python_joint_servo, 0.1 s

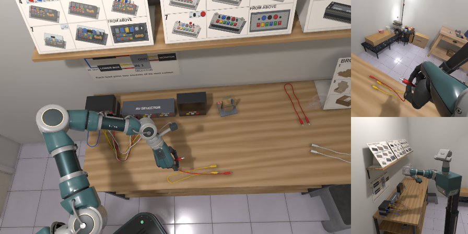R joints 106 10 110 120 -139 -47 117, 100 -520 258, -15 -34 -93, -88 48 -4, 1, tips 18 35 106, 19 56 108, 7 45 63, -10 43 56, -22 42 51. Torso joints 851. Base. Camera -161 -434 1276, 38 -18 -91, -61 -79 -10
arm.servo_j([1.851, 0.183, 1.918, 2.091, -2.430, -0.814, 2.049])
arm.gripper.move(0.001)
arm.move_thumb(0.018, 0.035, 0.106)
arm.move_index(0.019, 0.056, 0.108)
arm.move_middle(0.007, 0.045, 0.063)
arm.move_ring(-0.010, 0.043, 0.056)
arm.move_little(-0.022, 0.042, 0.051)
torso.move(0.851)
base.move(0.000, 0.000, 0.000)

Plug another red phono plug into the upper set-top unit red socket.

arm.servo_j([1.912, 0.026, 2.035, 2.184, -2.357, -0.678, 1.974])
arm.gripper.move(0.000)
arm.move_thumb(0.019, 0.040, 0.104)
arm.move_index(0.020, 0.050, 0.104)
arm.move_middle(0.007, 0.044, 0.063)
arm.move_ring(-0.011, 0.044, 0.056)
arm.move_little(-0.021, 0.041, 0.051)
torso.move(0.852)
